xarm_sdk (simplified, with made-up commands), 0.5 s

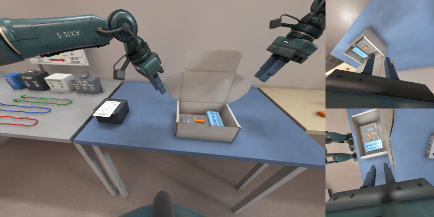R 521 -354 1088, 3 37 -93, 99 -11 -1, 23. L 500 12 1051, 20 -41 -89, 84 53 -6, 28. Base. Head 0 37. Camera 116 0 1251, 80 0 -60, 0 -100 0
right.set_servo_cartesian([520.6, -353.8, 1088.3, -179.4, -21.9, 83.5])
right.set_gripper_position(178)
left.set_servo_cartesian([500.3, 11.7, 1051.5, -176.2, 27.1, 124.0])
left.set_gripper_position(218)
base.move(0.0, 0.0, 0.0)
head.move(0.1, 37.2)

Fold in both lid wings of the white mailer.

right.set_servo_cartesian([557.2, -359.0, 1084.2, -179.4, -21.9, 83.5])
left.set_servo_cartesian([585.8, 26.5, 1051.3, -178.6, 39.5, 89.6])
left.set_gripper_position(188)
base.move(0.1, 0.0, 0.0)
